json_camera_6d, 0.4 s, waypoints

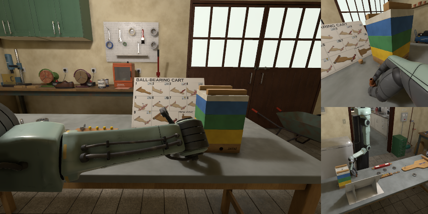R 60 152 565, -42 52 74, 82 -15 56, 8, tips 19 37 148, 21 75 150, 8 52 89, -13 49 79. Camera 325, 1 -96 -26
{"arm": {"position": [0.060, 0.152, 0.565], "rotation": [-0.403, -0.839, 0.366, 0.816, -0.148, 0.559], "gripper": 0.008, "thumb": [0.019, 0.037, 0.148], "index": [0.021, 0.075, 0.150], "middle": [0.008, 0.052, 0.089], "ring": [-0.013, 0.049, 0.079]}}

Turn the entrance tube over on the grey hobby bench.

{"arm": {"position": [0.061, 0.142, 0.562], "rotation": [-0.403, -0.839, 0.366, 0.816, -0.148, 0.559], "gripper": 0.000, "thumb": [0.020, 0.051, 0.144], "index": [0.023, 0.062, 0.146], "middle": [0.008, 0.052, 0.082], "ring": [-0.013, 0.049, 0.073]}}
